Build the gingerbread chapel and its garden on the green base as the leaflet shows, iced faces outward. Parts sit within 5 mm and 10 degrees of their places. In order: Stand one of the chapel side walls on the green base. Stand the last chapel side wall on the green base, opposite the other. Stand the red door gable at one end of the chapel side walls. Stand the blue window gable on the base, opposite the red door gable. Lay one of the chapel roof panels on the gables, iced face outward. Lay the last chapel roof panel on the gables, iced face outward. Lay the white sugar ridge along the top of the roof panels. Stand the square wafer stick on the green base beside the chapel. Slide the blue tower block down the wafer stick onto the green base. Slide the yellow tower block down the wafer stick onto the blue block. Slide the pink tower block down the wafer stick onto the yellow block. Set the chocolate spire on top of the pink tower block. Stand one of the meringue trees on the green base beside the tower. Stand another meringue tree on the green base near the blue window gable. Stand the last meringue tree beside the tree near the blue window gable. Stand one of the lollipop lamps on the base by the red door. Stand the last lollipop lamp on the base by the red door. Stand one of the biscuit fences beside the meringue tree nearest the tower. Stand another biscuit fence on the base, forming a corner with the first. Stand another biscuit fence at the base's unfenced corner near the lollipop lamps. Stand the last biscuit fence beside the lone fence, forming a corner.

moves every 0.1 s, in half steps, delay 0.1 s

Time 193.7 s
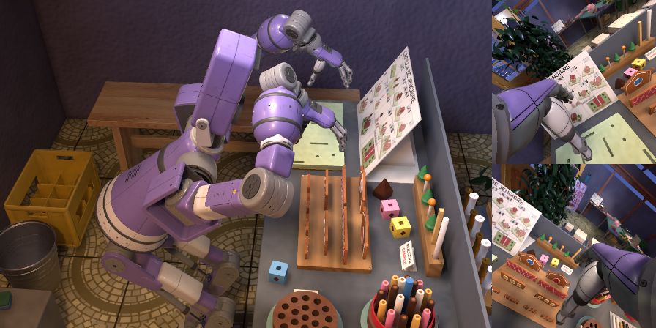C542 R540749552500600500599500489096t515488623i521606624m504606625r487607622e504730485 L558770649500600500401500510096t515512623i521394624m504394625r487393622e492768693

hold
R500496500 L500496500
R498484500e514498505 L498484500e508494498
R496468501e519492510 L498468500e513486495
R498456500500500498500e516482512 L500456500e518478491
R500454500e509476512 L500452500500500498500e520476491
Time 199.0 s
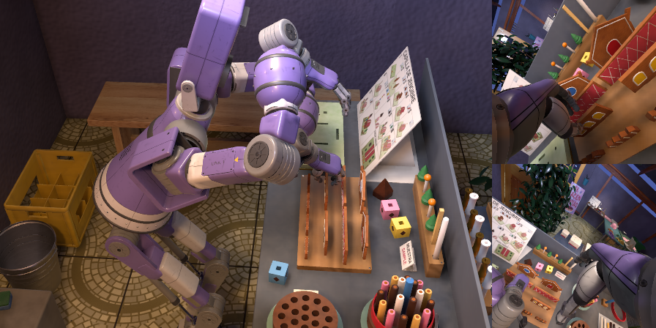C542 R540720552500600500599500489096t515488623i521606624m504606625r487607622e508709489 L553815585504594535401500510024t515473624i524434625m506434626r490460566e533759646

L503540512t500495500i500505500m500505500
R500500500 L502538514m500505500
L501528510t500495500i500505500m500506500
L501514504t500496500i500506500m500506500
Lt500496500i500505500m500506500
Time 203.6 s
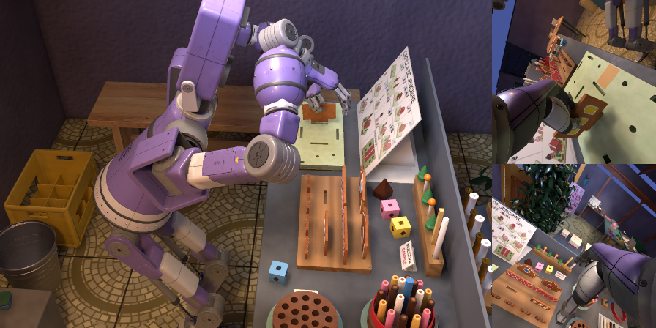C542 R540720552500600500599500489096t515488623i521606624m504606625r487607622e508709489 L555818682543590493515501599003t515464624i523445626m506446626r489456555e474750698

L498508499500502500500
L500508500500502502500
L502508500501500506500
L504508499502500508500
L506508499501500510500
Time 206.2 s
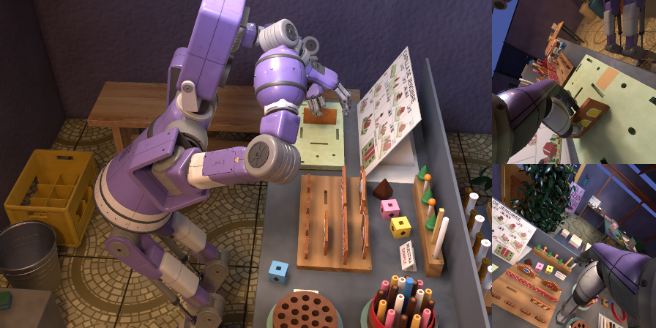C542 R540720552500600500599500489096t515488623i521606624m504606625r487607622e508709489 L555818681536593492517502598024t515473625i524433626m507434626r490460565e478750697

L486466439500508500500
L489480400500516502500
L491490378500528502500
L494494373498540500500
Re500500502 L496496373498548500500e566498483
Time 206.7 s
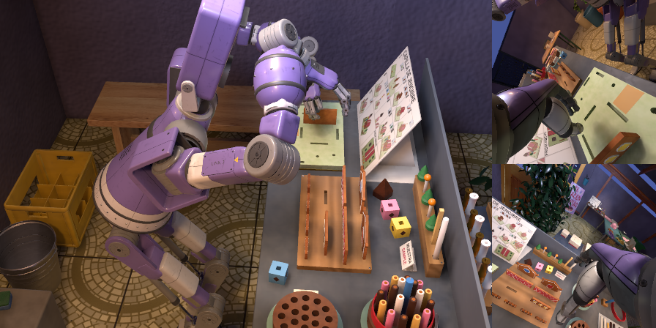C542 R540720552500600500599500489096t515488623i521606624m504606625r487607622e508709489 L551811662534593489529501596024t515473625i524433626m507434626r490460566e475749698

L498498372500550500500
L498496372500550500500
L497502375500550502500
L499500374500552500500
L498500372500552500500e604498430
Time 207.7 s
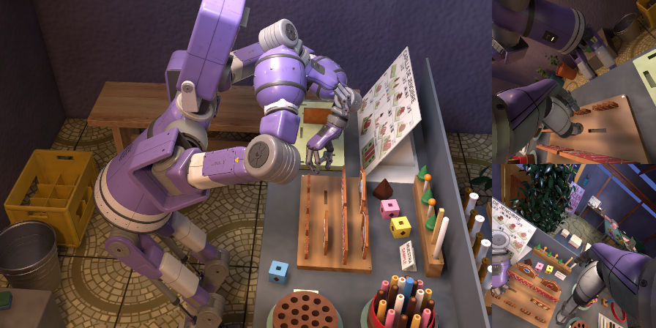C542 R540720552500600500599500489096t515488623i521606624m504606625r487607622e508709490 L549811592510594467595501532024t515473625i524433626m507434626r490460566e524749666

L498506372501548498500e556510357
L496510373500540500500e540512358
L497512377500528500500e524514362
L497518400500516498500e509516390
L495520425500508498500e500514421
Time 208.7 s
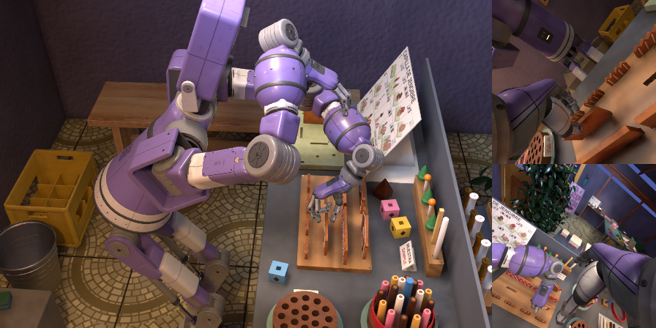C542 R540720552500600500599500489096t515488623i521606624m504606625r487607622e508709490 L548816547496594466599500489024t515473625i524433626m507434626r490460566e538755617

L501532487t500496500i500504500m500504500
L500538485t500494500i500506500m500506500
L501534487500500498500t500494500i500506500m500506500
L500524492t500494500i500506500m500506500
L499510496t500495500i500506500m500506500
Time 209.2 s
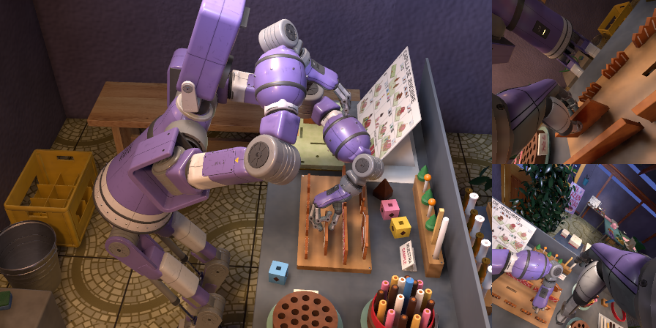C542 R540720552500600500599500489096t515488623i521606624m504606625r487607622e508709490 L548823544496594466599500489014t515468625i524438626m507439626r490460566e537759613

Lt500495500i500506500m500506500
L500500500t500494499i500506499m500506499
Lt500497499m500502499
Lt501493498i499503499m499503498
Lt501488496i499504498m499505497r500500497
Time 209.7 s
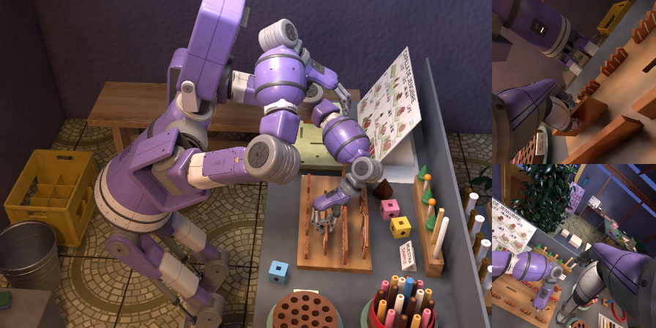C542 R540720552500600500599500489096t515488623i521606624m504606625r487607622e508709490 L548825544497594466599499489005t515465625i524445626m507445626r490460566e537760613

Lt501486495i498505498m499506497
L500498500r500500497
L500484500i498506498m500507497r500500497
L500470502i499507498
L500464516500498500500r500500497e505474526
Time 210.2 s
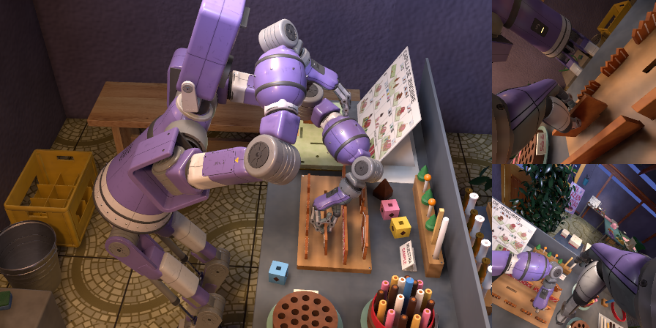C542 R540720552500600500599500489096t515488623i521606624m504606625r487607622e508710490 L548823544497594466599499489003t515463624i523444626m506445626r490460562e537759613

L499462537500496500500e506470548
L502464572498486500500r500499497e504472588
L505468598498476500500e494478621
L503474609498464500500e480482637
L503476609496454501500r500499498e466482641
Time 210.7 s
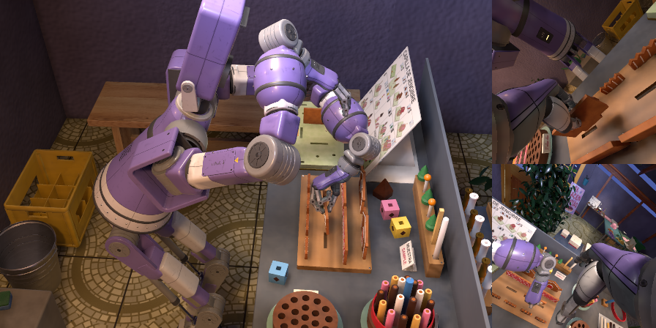C542 R540720552500600500599500489096t515488623i521606624m504606625r487607622e508709489 L548814558501594465600499499003t515463624i524445626m507445626r490459558e537752632

L502478603496452501500e453484632
L501480601497450503500e441488623
L503484598498450500500r499499499e433490610
L503486600498450500500e425490602
L501488599498452500500e417494594
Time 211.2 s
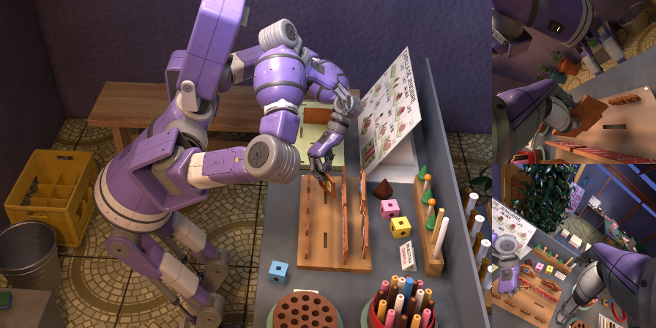C542 R540720552500600500599500489096t515488623i521606624m504606625r487607622e508709489 L550808586517593467590499544003t515463624i524445626m507445626r490458556e523748667

L503488600498452499500e410496585
L503494598498452499500e407502573
L503496598498452499500e405502564
L504500602498450499500e401502557
L504506602500450498500e406504545
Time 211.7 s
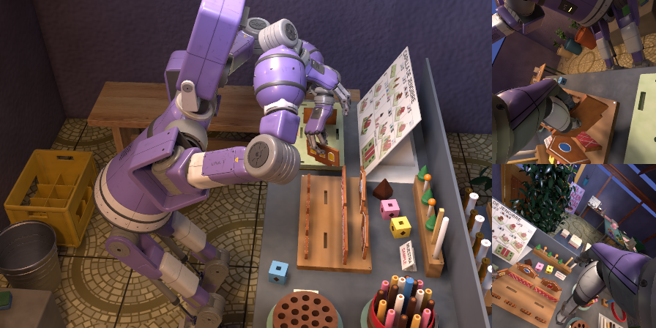C542 R540720552500600500599500489096t515488623i521606624m504606625r487607622e508710489 L551806617533592477557500582003t515463624i524445626m507445626r489457555e493748692

L503512600500450498500e410506534
L503518600500452498500
L503530600500460498500
L504540596501468498500
L505544575502480500500
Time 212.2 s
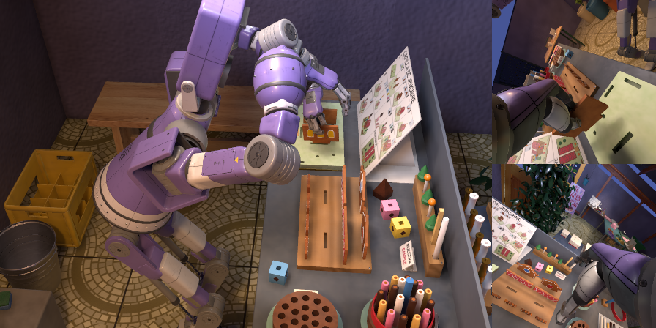C542 R540720552500600500599500489096t515488623i521606624m504606625r487607622e508709489 L552810642541591491520500598003t515463624i524445626m507445626r489457555e475749698

L502540549500490500500
L502524524
hold
hold
hold
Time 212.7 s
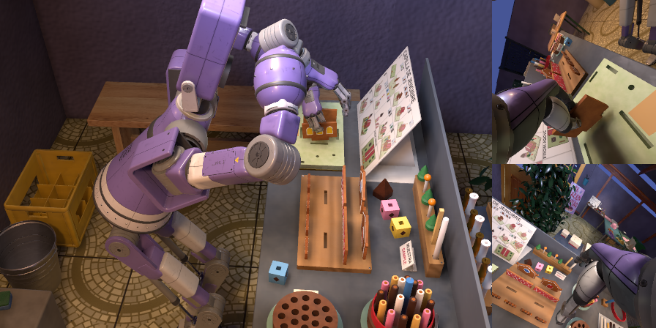C542 R540720552500600500599500489096t515488623i521606624m504606625r487607622e508709489 L553818654542591495510500599003t515463624i524445626m507445626r489457555e472750699

hold
L500500498
L499502496496502501500
L499506494492502502500
L499508496490502502500
L499506496492502502500
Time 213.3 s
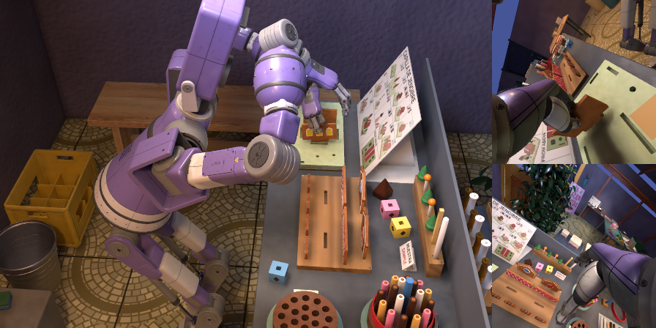C542 R540720552500600500599500489096t515488623i521606624m504606625r487607622e508709489 L553819653541591491512505599003t515463624i524445626m507445626r489457555e473750698

L498508499
L498508500
L500508500501500504500
L504508499500500508500
L506508499501500510500
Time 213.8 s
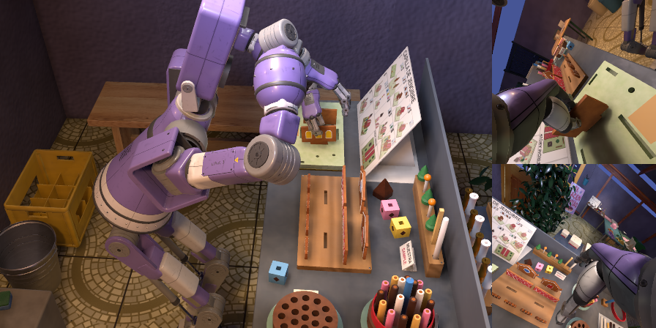C542 R540720552500600500599500489096t515488623i521606624m504606625r487607622e508709489 L552821653538592489512507599003t515463624i524445626m507445626r489457555e474750698

L506508499500500508500
L504508501501500506500
L504508499501500506500
L502506500
hold
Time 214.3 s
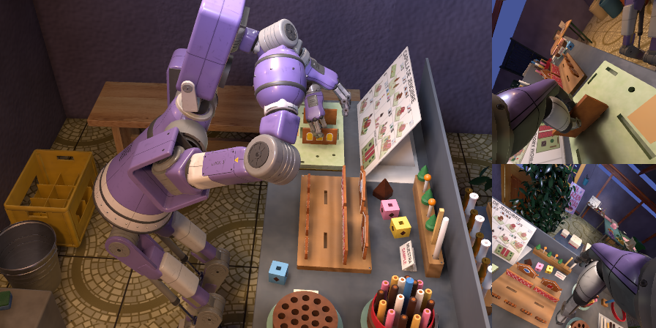C542 R540720552500600500599500489096t515488623i521606624m504606625r487607622e508709489 L553823652532594490512507599003t515463624i524445626m507445626r489457555e479751697

hold
L500500500t502491497i499505498m499505498
L500498500t501497499i500502499m500502499
Lt500501500i500499500m500499500
Li500498500m500498500
Lt500501500i500498500m500498500
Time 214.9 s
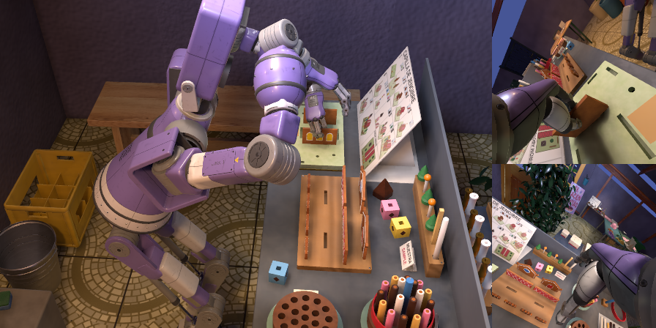C542 R540720552500600500599500489096t515488623i521606624m504606625r487607622e508709489 L553823653532594490512507599006t515465625i524444626m507444626r489457555e479751697

Lt500502500i500498500m500498500
Lt500506500i500494500m500494500r500501502
Lt500508500i499490500m500491500r500501505
Lt500506500i499492500r501502508
Lr501502506
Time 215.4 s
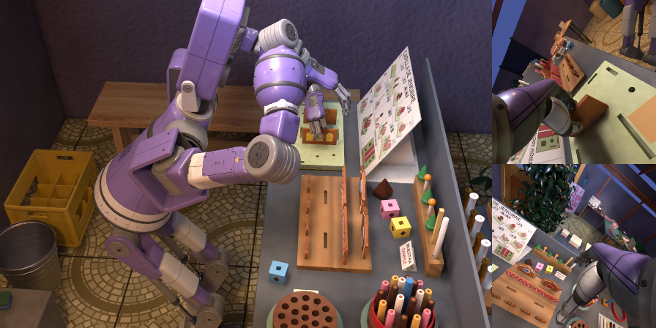C542 R540720552500600500599500489096t515488623i521606624m504606625r487607622e508709489 L553823653532594490512507599020t515471625i524436626m507436626r489458559e479751697

Lr500501505
L498496500r500500503
L492482502
L488466503
L488454501r500500501
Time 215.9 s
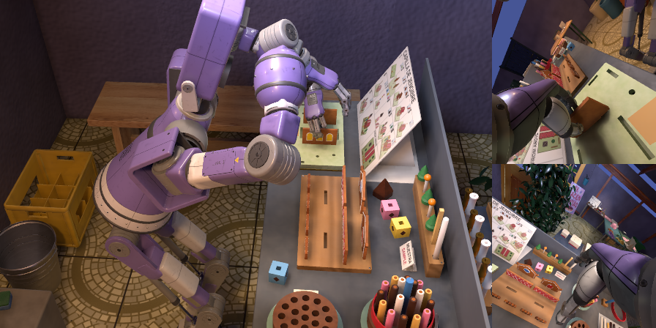C542 R540720552500600500599500489096t515488623i521606624m504606625r487607622e508709489 L552820653532594490512507599025t515473625i523433626m507434626r490460565e477750697

L489450490500498500500
L499452457500492502500
L511452423501486504500
L520456400501472506500
L523462391500460508500
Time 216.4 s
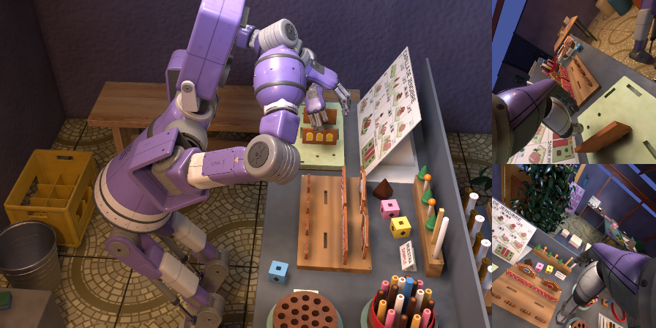C542 R540720552500600500599500489096t515488623i521606624m504606625r487607622e508709489 L552807642531595494503506600025t515473625i523433626m507434626r490460566e475749698

L523468391499454511500e562488484
L524474393499450511500e576484474
L526476392499448511500e589478462
L526482394497450511500
L527482390494448510500
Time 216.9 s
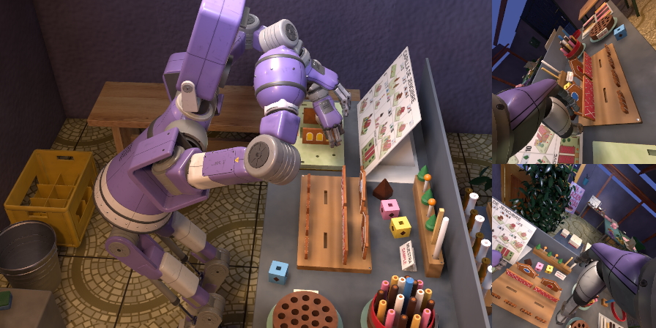C542 R540720552500600500599500489096t515488623i521606624m504606625r487607622e508710489 L559800613521598506459503591025t515473625i523433626m507434626r490460566e493746692

L528486392494446510500
L529488389494446510500
L531492387494446508500e601486394
L530496391494446508500e588490384
L528498392491446506500e575492375
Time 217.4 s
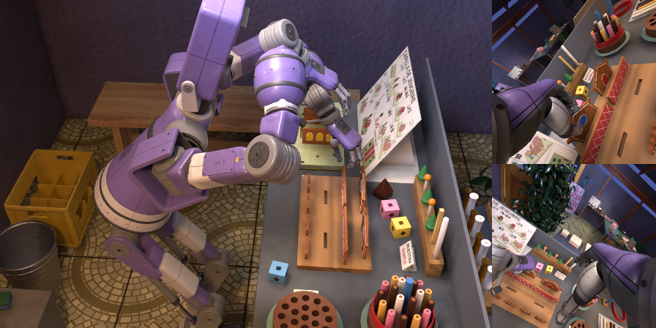C542 R540720552500600500599500489096t515488623i521606624m504606625r487607622e508709490 L566797583509599508420502560025t515473625i523433626m507434626r490460566e521741670

L527502390491446506500e562498372
L529508387489446507500e550506367
L527516390491456504500e536514367
L525518390494464501500e522518370
L521524412496478501500e510520396
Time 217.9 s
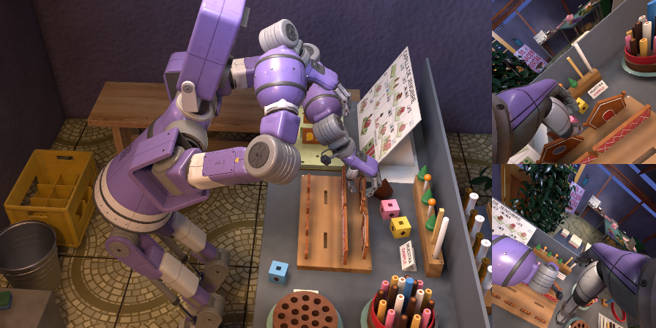C542 R540720552500600500599500489096t515488623i521606624m504606625r487607622e508710490 L573798552500600502402500519025t515473625i523433626m507434626r490460566e537742634

L514532434498488500500
L508524467
L504510491
hold
hold
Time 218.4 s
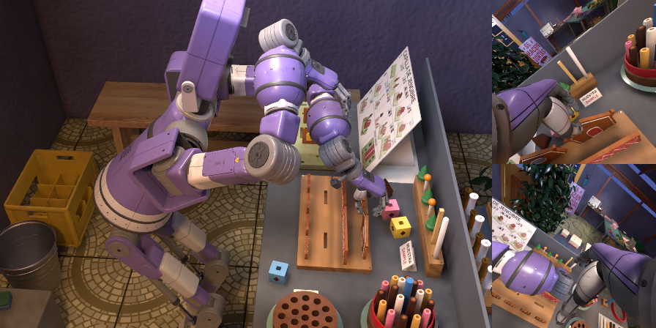C542 R540720552500600500599500489096t515488623i521606624m504606625r487607622e508709490 L576803540500600500401500510025t515473625i523433626m507434626r490460566e538746617

L500520500
L500538500t500496500i500504500m499504500
L500544500t500494500i500506500m499507500
L502536500t500494500i500506500
L500526500t500495499i500507499m500507499
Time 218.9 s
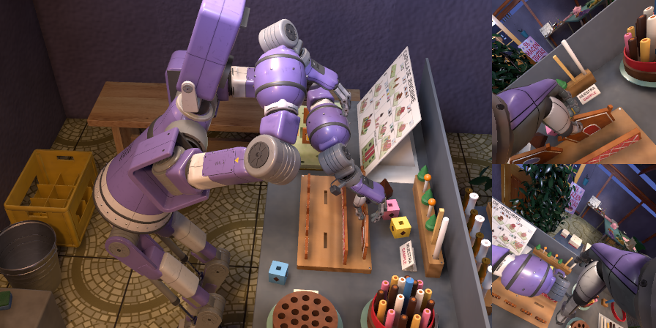C542 R540720552500600500599500489096t515488623i521606624m504606625r487607622e508710490 L576810540500600500401500511016t515469625i523438626m506438626r490460566e538749617

L500512500t500495499i500506499m500506499
Lt500496500i500506500m500506500
Li500504500m500505500
Lt500502500i500505500m500500499
Lt500496499i500501500m500502499
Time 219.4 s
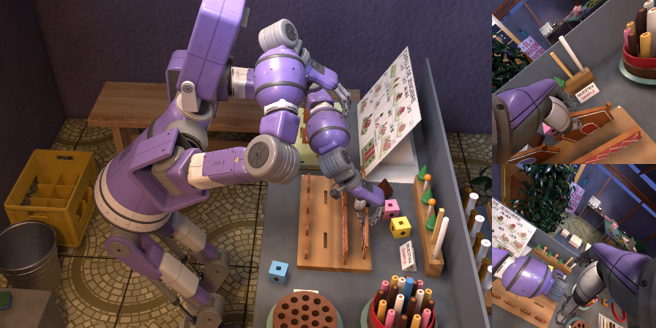C542 R540720552500600500599500489096t515488623i521606624m504606625r487607622e508710490 L576812540500600500401500510005t515466625i524445626m506446626r490460566e538752617

Lt501491497i499502499m500503498r500500498
Lt501486496i499503498m500506498r500500497
R499500496 L500498500i499505498
R497500480e484496477 L500484500m499507497r500500497
R495500458e466492457 L500466502r500500497
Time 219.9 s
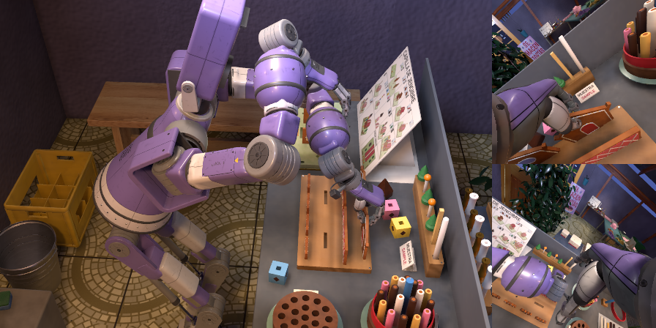C542 R540720551500600500599500489096t515488623i521606624m504606625r487607622e508710489 L576812540500600500401500511003t515464624i524445626m507446625r490460563e538752617

R493500440e453492446 L499450504
R492500430e452504440 L495436512r500500497
R492498421e456518441 L489416530503500503500e499446527
R492500420e459526445 L483402548508500508500e495436536
R491500416 L479400563513500511500i499506498r500499497e491436546
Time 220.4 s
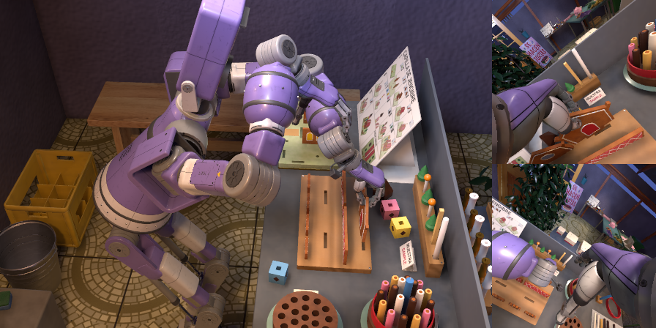C542 R538720533500600500599500489096t515488623i521606624m504606625r487607622e497710475 L575795545498600502401498510003t515464624i524445626m506446625r490459559e538743621

R490500412 L474406575516500512500
R490500412 L471418586518502514500
R491500418 L467428595519502516500r500499499
R492500421 L464436602519502518500
R492498428 L463446606519502518500e473464565
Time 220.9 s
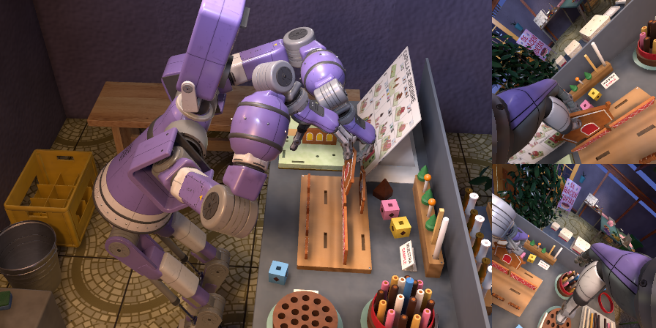C542 R535720510500600500599500489096t515488623i521606624m504606625r487607622e485719462 L566772568487598516402485510003t515464624i524446626m506446625r490458556e534729635

R494500437 L464456610519504516500
R495500450 L463464613516504512500e459472581
R497500472 L462474617513502509500e448472588
L460482618508500506500e443492593
L459492620505500503500e437514601
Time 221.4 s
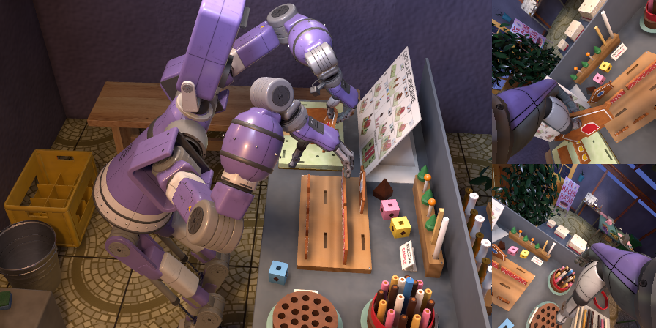C542 R534720497500600500599500489096t515488623i521606624m504606625r487607622e477724456 L555761602478593529404474510003t515464624i524446626m506446625r490458556e521721662

L461500620502500500500e428526599
L461508620499500494500e413540603
L459520622494498491500e395554604
L462528617491498490500
R500500500 L464540617489498488500
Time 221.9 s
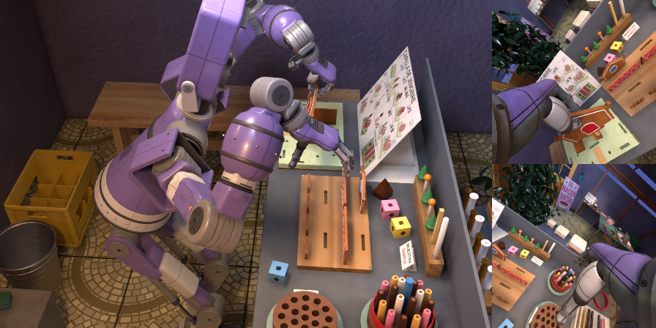C542 R534720497500600500599500489096t515488623i521606624m504606625r487607622e477724456 L545764631483595526403479510003t515464624i524446626m506446625r490458556e502729685

L467554612486498485500
L471564605486498485500
L476576593486498487500
L480592584488498487500
L487602563491498488500
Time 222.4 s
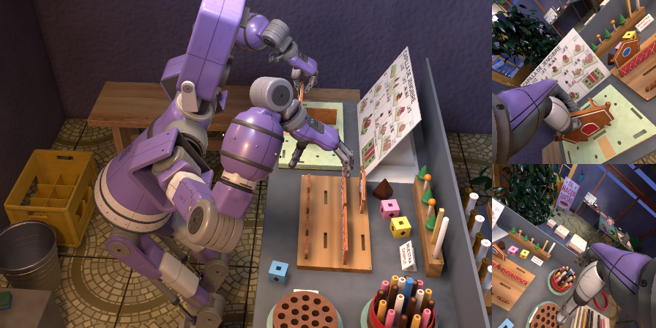C542 R534720497500600500599500489096t515488623i521606624m504606625r487607622e477724456 L538782659495599514401493511003t515464624i524446626m506446625r490458556e462750699

L495608547492500492500e423524489
L502594524495500495500e463514493
L504572509e489508497
L504538501e502504500
Le500498502
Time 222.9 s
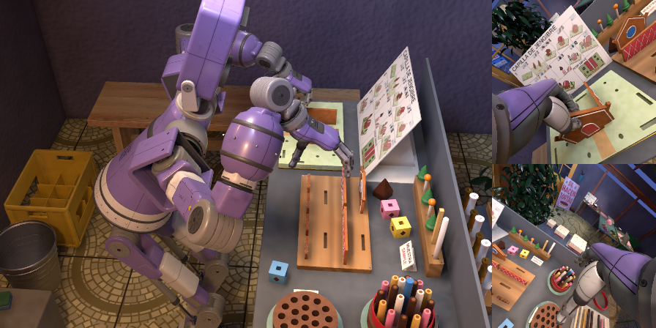C542 R534720497500600500599500489096t515488623i521606624m504606625r487607622e477724456 L537805667500600509401499511003t515464624i524446626m506446625r490458556e445756698

hold
hold
hold
hold
L502502500500500498500
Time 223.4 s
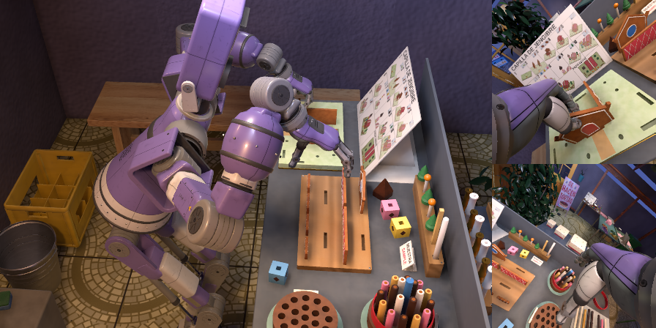C542 R534720497500600500599500489096t515488623i521606624m504606625r487607622e477724456 L537806667500600509401499510003t515464624i524446626m506446625r490458556e445756698

L506502499500502498500
L508502498501504498500
L510504498
L508506500501502498500
L506506500
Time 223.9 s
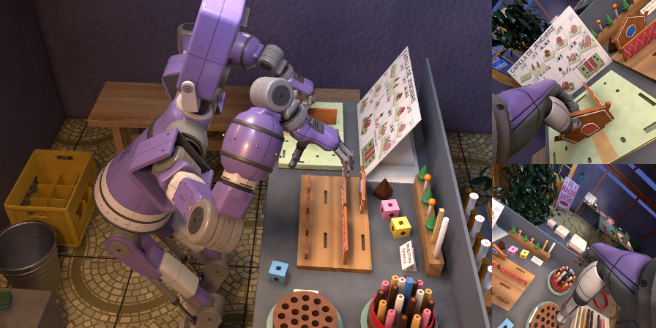C542 R534720497500600500599500489096t515488623i521606624m504606625r487607622e478724456 L539807667502600509401501512003t515464624i524446626m506446625r490458556e446755698

L502506500500500498500
L500508498498500499500
L500508500496500499500
L501506506494500500500
L500506508492500502500
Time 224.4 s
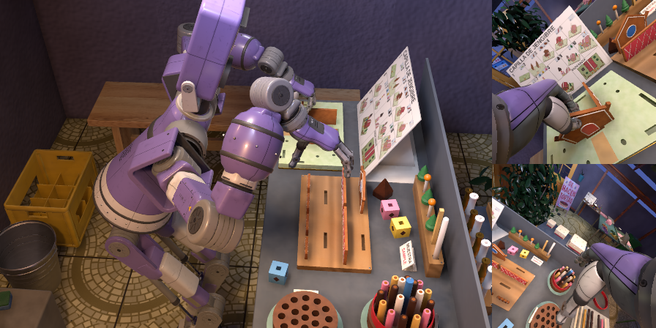C542 R534720497500600500599500489096t515488623i521606624m504606625r487607622e477724456 L540809667504600507401503513003t515464624i524446626m506446625r490458556e446755698

L500506508492500502500
L500506506494500500500
L500508506494500500500
L501508506
hold
